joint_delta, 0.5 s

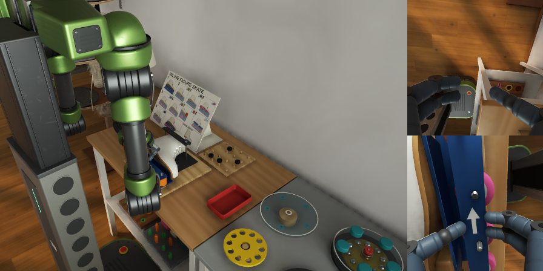R joints -64 -18 125 -37 -90 -117, 266 9 84, 0 0 -100, -100 8 0, 25, tips 0 -21 129, 12 21 131, -12 21 131. L joints 82 2 106 41 -101 104, 203 601 81, 0 0 -100, 100 -7 0, 38, tips 0 28 129, 12 -27 131, -12 -27 130. Torso joints 669. Base. Camera -333 -908 960, 60 57 -56, 71 -71 3

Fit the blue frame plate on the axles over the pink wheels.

R500500500500500500508t500496500i500504500m500504500 Lt500499500i500500500m500500500 B500500500
